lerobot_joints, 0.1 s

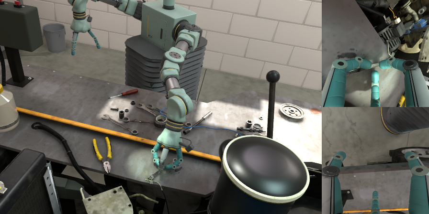R joints 113 25 -97 90 -107 115 116, 508 -106 122, 0 0 -100, 0 100 0, 142, tips 0 -82 147, 71 41 147, -71 41 147. L joints 94 26 99 34 76 73 -54, 631 682 -3, 44 23 -87, 75 45 49, 20, tips 0 18 133, 16 -9 133, -15 -9 133. Torso joints 175. Camera 1146 1161 796, -56 -57 -60, -75 65 9
{"right_j1.pos": 113.2, "right_j2.pos": 25.1, "right_j3.pos": -96.5, "right_j4.pos": 90.0, "right_j5.pos": -107.1, "right_j6.pos": 114.6, "right_j7.pos": 116.5, "right_grip.pos": 100, "right_thumb_x.pos": 0.0, "right_thumb_y.pos": -81.8, "right_thumb_z.pos": 146.7, "right_index_x.pos": 70.7, "right_index_y.pos": 40.8, "right_index_z.pos": 146.7, "right_middle_x.pos": -70.7, "right_middle_y.pos": 40.8, "right_middle_z.pos": 146.7, "left_j1.pos": 93.5, "left_j2.pos": 25.9, "left_j3.pos": 98.8, "left_j4.pos": 33.7, "left_j5.pos": 76.4, "left_j6.pos": 72.8, "left_j7.pos": -53.6, "left_grip.pos": 14, "left_thumb_x.pos": 0.0, "left_thumb_y.pos": 17.8, "left_thumb_z.pos": 132.8, "left_index_x.pos": 15.9, "left_index_y.pos": -8.9, "left_index_z.pos": 132.6, "left_middle_x.pos": -15.5, "left_middle_y.pos": -9.4, "left_middle_z.pos": 132.8, "t1.pos": 175.0}

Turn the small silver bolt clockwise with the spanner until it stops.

{"right_j1.pos": 113.2, "right_j2.pos": 25.1, "right_j3.pos": -96.5, "right_j4.pos": 90.0, "right_j5.pos": -107.1, "right_j6.pos": 114.6, "right_j7.pos": 116.5, "right_grip.pos": 100, "right_thumb_x.pos": 0.0, "right_thumb_y.pos": -81.8, "right_thumb_z.pos": 146.7, "right_index_x.pos": 70.7, "right_index_y.pos": 40.8, "right_index_z.pos": 146.8, "right_middle_x.pos": -70.7, "right_middle_y.pos": 40.8, "right_middle_z.pos": 146.8, "left_j1.pos": 93.9, "left_j2.pos": 25.7, "left_j3.pos": 98.7, "left_j4.pos": 34.2, "left_j5.pos": 76.3, "left_j6.pos": 73.1, "left_j7.pos": -54.0, "left_grip.pos": 16, "left_thumb_x.pos": 0.0, "left_thumb_y.pos": 21.8, "left_thumb_z.pos": 132.9, "left_index_x.pos": 19.5, "left_index_y.pos": -10.9, "left_index_z.pos": 132.6, "left_middle_x.pos": -19.1, "left_middle_y.pos": -11.5, "left_middle_z.pos": 132.9, "t1.pos": 175.0}
